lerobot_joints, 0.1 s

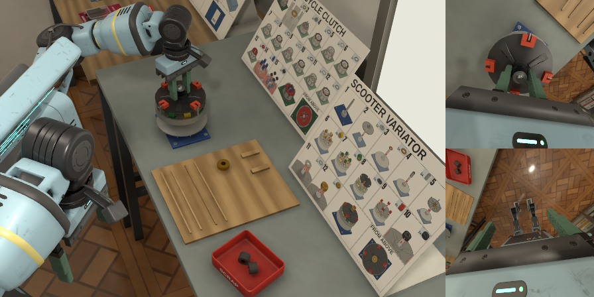R joints 159 15 -81 93 -50 104 -94, 365 -20 1204, 0 0 -100, 0 -100 0, 110. L joints -52 63 98 108 91 -106 -36, 232 640 967, 0 0 -100, -44 -90 0, 34. Torso joints 373. Base. Camera 750 -457 1946, -24 67 -70, 94 34 0
{"right_j1.pos": 158.8, "right_j2.pos": 15.2, "right_j3.pos": -81.2, "right_j4.pos": 92.9, "right_j5.pos": -49.8, "right_j6.pos": 104.4, "right_j7.pos": -93.9, "right_grip.pos": 100, "left_j1.pos": -52.0, "left_j2.pos": 62.8, "left_j3.pos": 98.1, "left_j4.pos": 107.7, "left_j5.pos": 91.1, "left_j6.pos": -106.0, "left_j7.pos": -35.8, "left_grip.pos": 31, "t1.pos": 373.2, "forward.pos": 0.0, "left.pos": 0.0, "turn_left.pos": 0.0}

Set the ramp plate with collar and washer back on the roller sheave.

{"right_j1.pos": 158.8, "right_j2.pos": 15.2, "right_j3.pos": -81.2, "right_j4.pos": 93.0, "right_j5.pos": -49.8, "right_j6.pos": 104.4, "right_j7.pos": -93.9, "right_grip.pos": 100, "left_j1.pos": -52.0, "left_j2.pos": 62.8, "left_j3.pos": 97.9, "left_j4.pos": 107.8, "left_j5.pos": 91.1, "left_j6.pos": -105.8, "left_j7.pos": -36.9, "left_grip.pos": 0, "t1.pos": 373.3, "forward.pos": 0.1, "left.pos": 0.0, "turn_left.pos": 0.0}
